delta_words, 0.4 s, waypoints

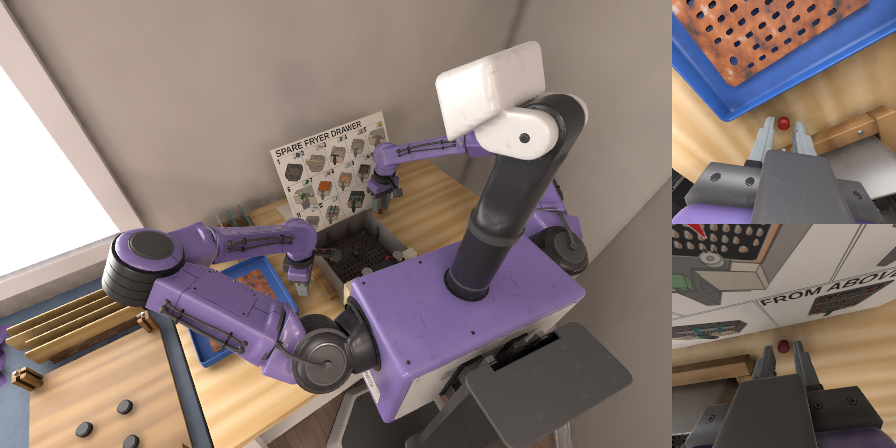R 149 767 816, 0 100 0, 84 0 54, 28. L -91 767 496, 0 100 0, 12 0 99, 28. Base. Camera 796, 0 72 69, 100 1 0

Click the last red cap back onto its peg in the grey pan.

R down 15 ccw 1 L down 14 tipaway 0 B500500500
